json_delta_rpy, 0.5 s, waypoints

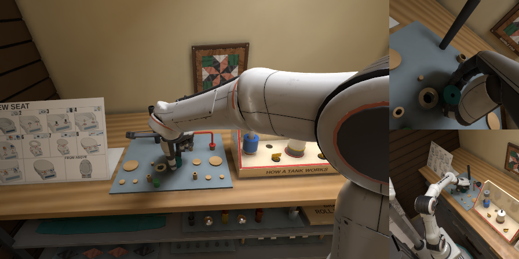R 551 308 30, 0 1 -100, 100 -2 0, 43, tips 22 34 176, 34 98 177, 8 99 178, -14 57 86, -30 57 77. Base. Camera -14 215 531, 84 1 -54, -2 -100 -5

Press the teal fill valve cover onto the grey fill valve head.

{"arm": {"position": {"x": -0.6, "y": -8.5, "z": 26.7}, "rotation": {"roll": 0.0, "pitch": 0.0, "yaw": -1.5}, "grip": 0.21, "thumb": {"thumb_x": 3.0, "thumb_y": 42.2, "thumb_z": -14.2}, "index": {"index_x": -2.8, "index_y": -21.4, "index_z": -5.8}, "middle": {"middle_x": -0.2, "middle_y": -23.4, "middle_z": -8.7}, "ring": {"ring_x": -1.0, "ring_y": 2.0, "ring_z": -5.2}, "little": {"little_x": -0.6, "little_y": 1.8, "little_z": -4.6}}, "base": {"forward": 0.1, "left": 0.1, "turn_left": 0.0}}
